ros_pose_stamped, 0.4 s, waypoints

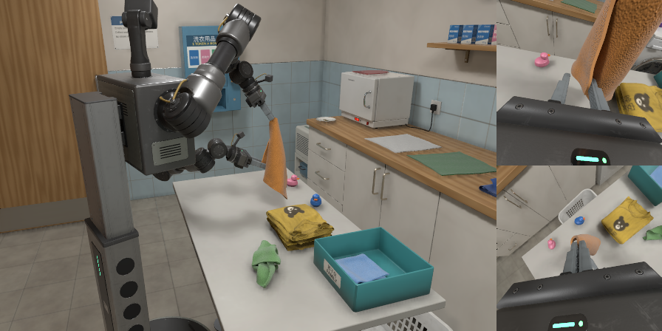R 544 -56 1190, 41 -37 -83, -70 -72 -3, 3. L 531 -14 981, 83 -35 -42, -39 -92 0, 35. Base. Camera -433 -1229 1533, 56 76 -34, 80 -60 -2
right_pose: {position: {x: 0.5436, y: -0.0557, z: 1.1896}, orientation: {x: 0.886, y: -0.365, z: 0.272, w: 0.094}}
right_gripper: {position: 0.0025}
left_pose: {position: {x: 0.5310, y: -0.0144, z: 0.9811}, orientation: {x: 0.827, y: -0.167, z: 0.527, w: 0.107}}
left_gripper: {position: 0.0349}
base: {forward: 0.0000, left: 0.0000, turn_left: 0.000}

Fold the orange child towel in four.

right_pose: {position: {x: 0.5434, y: -0.0557, z: 1.1898}, orientation: {x: 0.885, y: -0.365, z: 0.272, w: 0.095}}
right_gripper: {position: 0.0000}
left_pose: {position: {x: 0.5302, y: -0.0147, z: 0.9818}, orientation: {x: 0.826, y: -0.168, z: 0.527, w: 0.107}}
left_gripper: {position: 0.0000}
